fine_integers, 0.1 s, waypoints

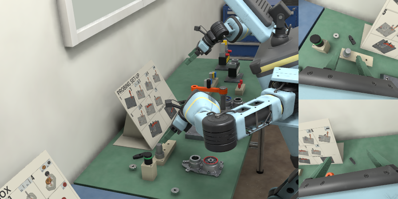R 552 -288 251, 73 10 -68, 13 -99 0, 110. L 490 278 122, 64 5 -77, 7 -100 0, 50. Base. Camera 2 1559 902, 36 -84 -41, -93 -36 -8
55179,-28782,25127,-28251,-1901,-12374,11000,49019,27773,12166,-29274,-1014,-10564,5017,0,0,0

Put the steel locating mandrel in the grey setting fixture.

55166,-28788,25136,-28222,-2079,-12337,11000,49518,27773,11365,-29267,-986,-10580,5017,-9,42,6
